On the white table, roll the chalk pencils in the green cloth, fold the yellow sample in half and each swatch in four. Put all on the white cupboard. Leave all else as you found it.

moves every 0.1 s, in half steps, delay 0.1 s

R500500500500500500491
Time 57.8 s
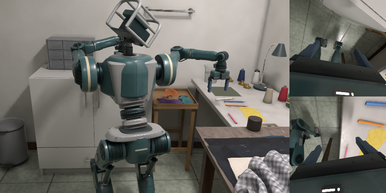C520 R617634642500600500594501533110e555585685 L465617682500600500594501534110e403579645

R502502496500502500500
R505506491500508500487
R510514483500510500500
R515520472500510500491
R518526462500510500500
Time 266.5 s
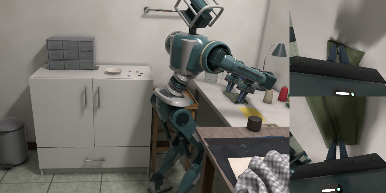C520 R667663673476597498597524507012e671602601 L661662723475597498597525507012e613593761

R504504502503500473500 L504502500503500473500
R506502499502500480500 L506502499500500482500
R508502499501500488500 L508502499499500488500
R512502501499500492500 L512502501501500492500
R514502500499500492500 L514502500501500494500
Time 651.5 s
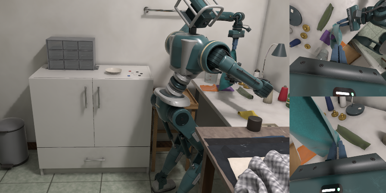C520 R667637708542553573587500450007e665612596 L659579718499600500413499451002e597528760

hold
hold
hold
R500500500500500500497
hold
hold
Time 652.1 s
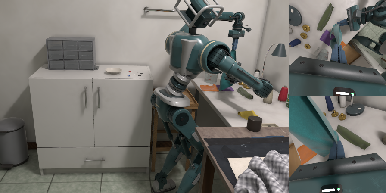C520 R667637708542553573587500450002e665612596 L659579718499600500413499451002e597528760

hold
hold
R497500488492496503500 L498502500498502498500
R493498477487490506500 L494504501496506498500
R492494465485488508500 L490508501496508500500
R490492453483488508500e516454464 L488512499496508500500e489502509
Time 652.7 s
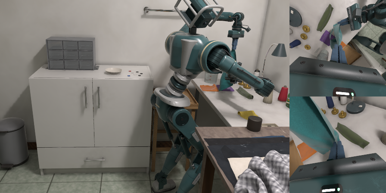C520 R666637705539558572588499453002e667609594 L658580718500600498412499453002e596529761

R490488447483488508500e513450458 L488514499496506498500
R489486445483490508500e509454459 L486514502496508498500
R488486447481488508500e508452465 L486514504496510498500
R486484449477484509500 L486514504494510499500
R486478449475484507500 L486514502494510501500
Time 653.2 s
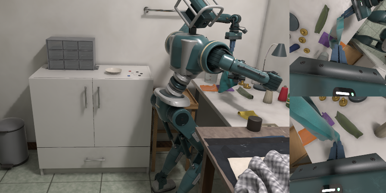C520 R663634691526571565593499463002e670597584 L655584718501600494408498460002e593530765

R484472448477484507500 L484514502494510501500
R484470450477484507500 L484516500494510499500
R482468454475484507500 L484516502494510499500
R481464458475484507500 L482516504494512499500
R479460460474484505500 L484516502494510497500
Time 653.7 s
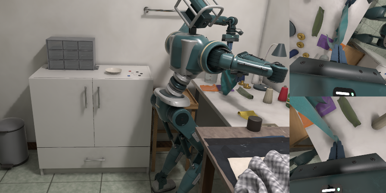C520 R659626677512586550598499478002e671584578 L650588719500599489405497470002e590534769

R479456460472482503500 L484516502494510497500
R480452464472482503500 L482518502494512499500
R478454470472484503500 L484516502494512499500
R479456476474484503500 L486514502494510499500
R482460484478488501500 L486514504496508498500
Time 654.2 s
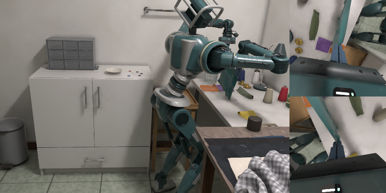C520 R653614667502596528600499494002e672572581 L646592720501598482402498480002e586539774

R482462488482492500500 L488512503496508498500
R483462492484494500500 L488512501496508498500
R485462492486494500500 L488510501498506498500
R485466492486494500500e501466522 L488510501498506498500
R487472493486496500500 L490510501498506498500
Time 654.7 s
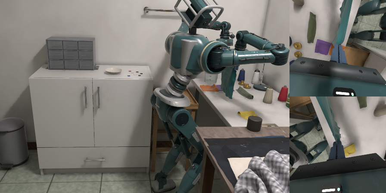C520 R648603664500599512600499503002e674563589 L642596720501598479401499487002e583542777

R491480495486496500500 L494506503496506498500
R493486495486494500500 L496504502496506498500
R498492496 L498502500
hold
hold
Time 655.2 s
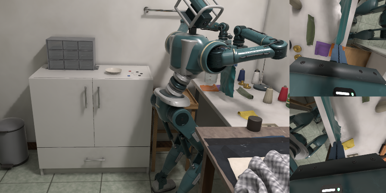C520 R646598663500600500600500507002e674557595 L641597720502597475400500493002e581544779

hold
hold
hold
hold
hold
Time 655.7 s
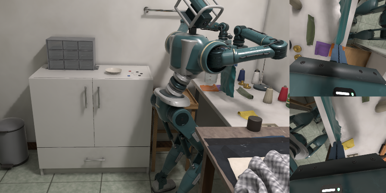C520 R646598663500600500600500507002e674557595 L641597720502597475400500492002e581544779

hold
hold
hold
hold
R486500498498500504500 L488500499501502506500
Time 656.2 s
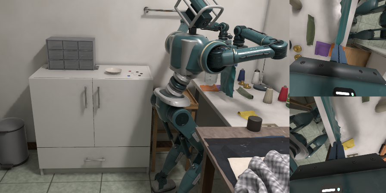C520 R646598663500600500600500507002e674557595 L641597720502597475400500492002e581544779

R471500497497500508500 L471500497501502510500
R453502497499500512500 L453502496499502512500
R439504495499500512500 L441502495499500512500
R431504494499500512500 L433502494499500510500
R431502494499500512500 L431502494499502510500
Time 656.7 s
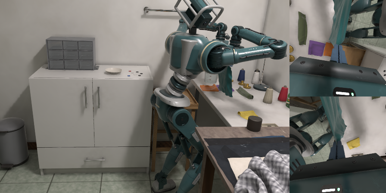C520 R636598662493600499599507507002e674558597 L632598719493597475401492493002e577545780

R441504495499500512500 L441504495499502512500e473500507
R453506496497500512500 L453506496499502512500
R467514496 L468514498499502510500
R480524498500500504500 L478524499
R486538500500500504500 L484538500500500504500
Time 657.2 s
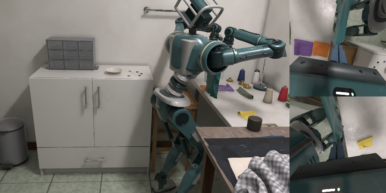C520 R622600661483599498598517507002e675558603 L617599718484595475402482495002e571546783

R488548499500500504500 L486546500500500504500
R492550499e504526502 L490550499
R494548501500500504500e503522496 L494550501500502502500
R502546500e503526492 L502546502
R514544500500500502500 L512544501500500502500
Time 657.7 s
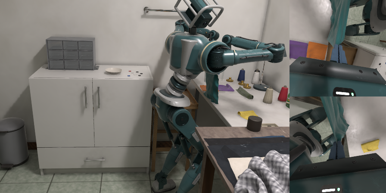C520 R618612661480598498598520507002e676565603 L614612718482595475402480495002e571551784

R524542501500500502500 L524542501
R534540502 L534542502
R543540503500500502500 L541540503
R545540505 L545538505
R547536504498500502500 L547538504
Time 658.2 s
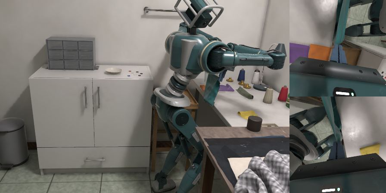C520 R626624661477597498597523507002e676573598 L621624718480595474402478495002e580554783

R549534504 L547536504
R549534502 L549534504
R551532502 L551534504e539508485
R555532504 L553532506e542510481
R557530505 L557530505e544514479
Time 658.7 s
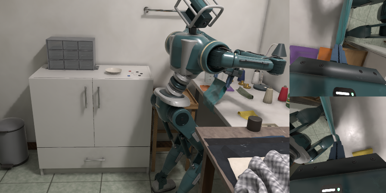C520 R639634662476597498597524507002e675579592 L634633719480595474402478495002e591558779

R559528505 L559530505
R559526505 L559528505
R559524505502500500500 L559524505
R557522505 L557522505
R555520506500500500500 L557520505
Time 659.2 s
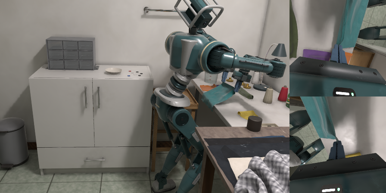C520 R655642663476597498597524507002e674583590 L650641721480595474403478495002e603563773

R557518505e501500510 L557518505502500498500
R559518505500500498500e501500508 L559518505
R559516505e501502506 L559516505
R555514504e501504508 L555516504
R549512504e501502510 L549512504
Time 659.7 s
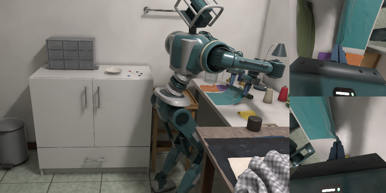C520 R671647665477597498597523507002e675584592 L667646722481595474402479495002e613569765

R535508504500500498500 L537508504
R522506501 L522506501
R512502501 L512502501
hold
hold
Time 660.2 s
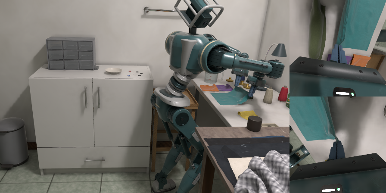C520 R680649665478597498597523507002e675584595 L675648722481595474402479495002e619572758

hold
R496498500502500496500 L496498500500504496500
R492494499501500492500 L492496499499506492500
R488490497501500490500 L486490500501506490500
R482488498501500492500 L480488500501506490500
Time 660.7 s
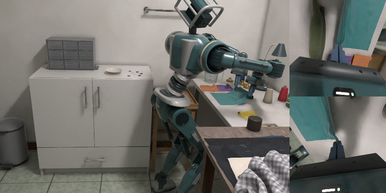C520 R679648665482598498598518507002e675584594 L674648722484595475402483498002e617571760

R478486499501500492500 L476486499499508490500
R474486499501500492500 L474486499499508490500
R474490499501500492500 L472488499499506490500
R473494497499500490500 L472494499499506490500
R473496497499500488500 L472496499501508490500
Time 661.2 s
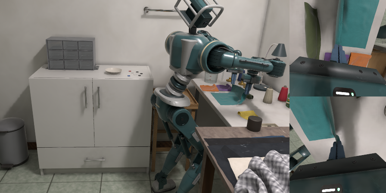C520 R672645665490600499599510507002e675582591 L667644722492597475400493504002e610567768

R474498499501500488500 L472500499501508488500
R476500499503500488500 L472500499501508488500
R474500499503500488500 L472500499501508488500
R472500499500500486500 L471500497501508488500
R472500499500500486500 L471500497501508488500
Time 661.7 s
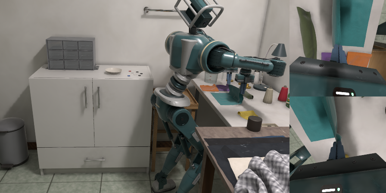C520 R665645665502600500600498507002e675581591 L659644722502597476401505512002e602565774

R474500499500500486500e503492510 L472500499500508486500
R473502497500500486500e503492512 L470500500500508486500
R472504499500500486500 L470504500503508488500
R472508499502500486500 L472508499503510488500
R474516499502500486500 L474516499502510486500e477498511
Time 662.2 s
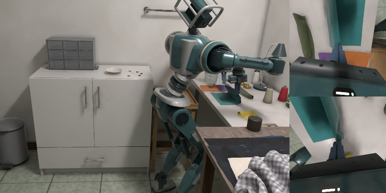C520 R657645665516599501598484507002e675580595 L651645721512596477403517519002e593564779

R474522499500500486500 L472520499502510486500
R476522499500500486500 L474522499502510486500
R476522499500498486500 L476522499502510486500
R477520497500500486500 L475520497503508488500
R477520497501500488500 L475518497503506490500e477524511
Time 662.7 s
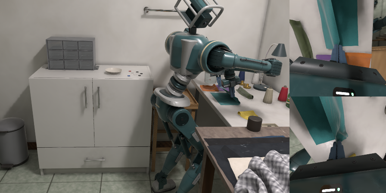C520 R650651664529596502595471507002e676584602 L644650721524594477409530529002e587565783

R478518499501500492500 L477518497503506492500e477532511
R480518498501500492500 L480518498503506492500
R486514500501500490500 L484514500503506490500
R490510499501500492500 L490510499503506492500
L494506501502504496500
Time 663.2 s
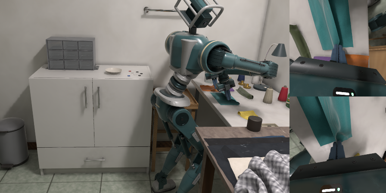C520 R645655664538592503592462506002e675589609 L639655721531593479414537535002e581571785

R498500500500500498500
R500500500
hold
hold
hold
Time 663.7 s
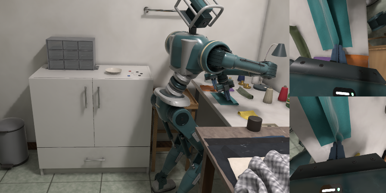C520 R645656664539592503592460506002e674590610 L639655721532592479415538536002e580572786

hold
hold
R494504499500500498500 L494502499500502498500
R486510498501500494500 L488508497502502496500
R480514498501500492500 L482512498501502494500
R478516499499500494500 L477514497499502494500
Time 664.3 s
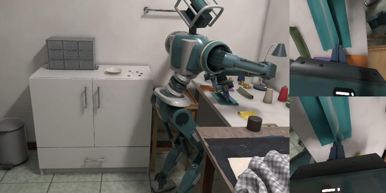C520 R643657663541591503591459506002e674591612 L637656721533592479415539537002e579573786

R477516497500500496500 L477514497500502496500e476524505
R479516496502500496500 L481512496502502496500e476528505
R484512498 L486510498
R490508499500500498500 L490508499
hold
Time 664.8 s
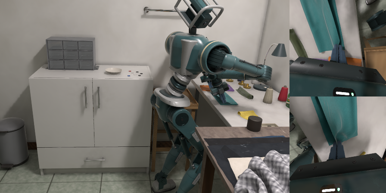C520 R638661663545589503589455506002e672597617 L632660720536591479418542538002e573579787

R498502498 L498502500
hold
hold
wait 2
R500500500500500500514 L500500500500500498514
hold
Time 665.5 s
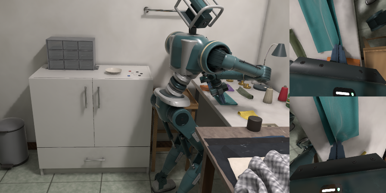C520 R637661663546589503589454506002e671597618 L632660720537591479418542538002e573579787

hold
hold
hold
hold
R494494501 L496494502502502502500
R488486499500500502504e501490510 L491486505504504503505
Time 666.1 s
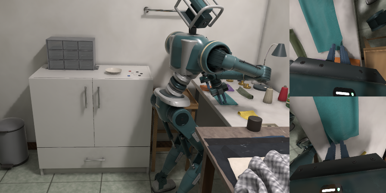C520 R637661663546589503589454506016e671597618 L631660720537590479418543538016e572579788

R486478498e504478516 L489478505504506503500
R489472495500500502500e506464517 L491472505504506503506
R497464492499500508500e513458492 L496466498507512507500
R507460487498500516504 L501462492509518511504
R512462482498500518500 L503464488512522513500
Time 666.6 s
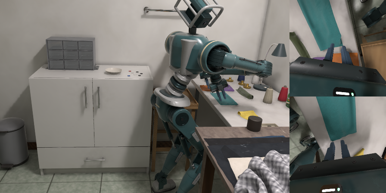C520 R635653661541591503591459506024e673591620 L629653721531593481420536547027e572574788

R510470485498500518500 L503470488512522513500
R505482491 L501484492507512507500
L502496498
L500500502500500500500
hold
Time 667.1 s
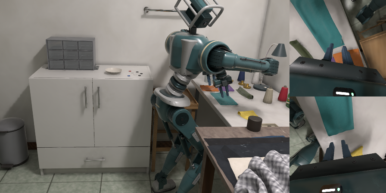C520 R636648659531595502595469507024e675585609 L630647719522596484424527559028e579568786

L500500500
hold
hold
L502502498
hold
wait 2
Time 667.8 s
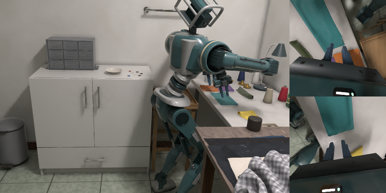C520 R636648659532595502595468507024e675585610 L630648718522596484424527559028e579568786

R513496494499500508500 L503498490504510502503
R529492487500500516500 L505498477509520505506
R547488474500500518500 L511496458511524505500e571484469
R558484467498500518500 L516494446511524505500e584480460
R562482462498500518500 L519494441511524505500e585482454
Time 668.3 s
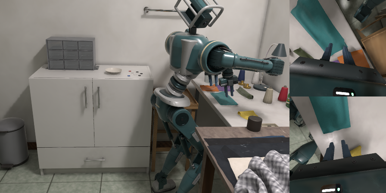C520 R644646655521598501598479507024e675581597 L631647712517598487432521571034e589566782

R558480461498500518500 L521496441509524505504e580492446
R549482456498500516500 L519500443509524505500e570492449
R542482451499500512500 L520502445507526505500
R540482443499500510500 L520504445506526503500
R539482437499500510500 L519506443506526503503
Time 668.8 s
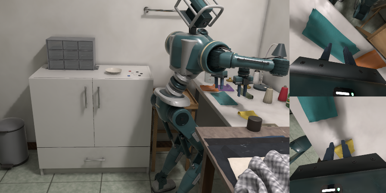C520 R658641642506600500600494507024e669575571 L637647696510599493451511586038e610564768

R535484439499500512500 L522508445506526503500
R530486446497500512500 L522508447507526505500
R521490459497500510500 L518508449507526505500
R513494472499500510500 L515512454506524503500
R506496485 L515516456506520501500e530506448
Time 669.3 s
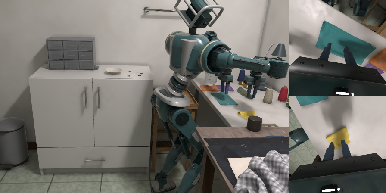C520 R666637628495600500600505507024e658574555 L642649681504600498473503596041e623566751

L515520456504518502500e528510444
L511524458502516504500
L510528465502514504500
L509524473504514502500
L506518481504514502500
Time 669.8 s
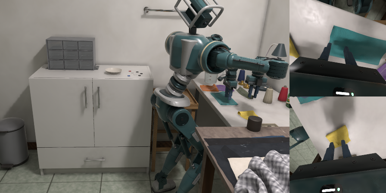C520 R666637627494600500600506507024e657574554 L646655670501600501489499599041e630570737

L501508490502510502500
L500502498
hold
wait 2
L502506498
L502514496
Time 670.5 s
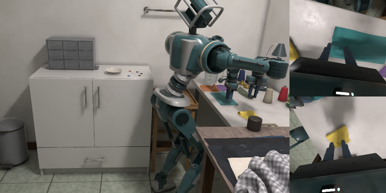C520 R666637627494600500600506507024e657574554 L646657668500600503495497600041e631572733

L502520496
L502522496
L500522498
L500518500
L500514500
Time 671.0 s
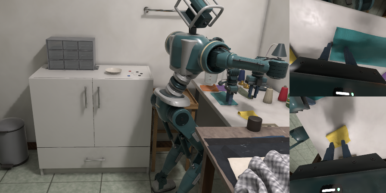C520 R666637627494600500600506507024e657574554 L646662668500600503495497600041e632575732

L500510498
hold
L500504500
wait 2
L500504500498500500497
hold
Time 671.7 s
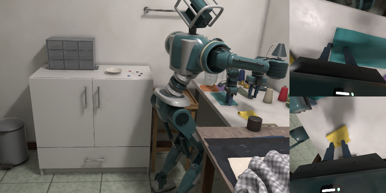C520 R666637627494600500600506507024e657574554 L646664668500600503494497600041e632576731

L500504500500500500493
hold
hold
hold
hold
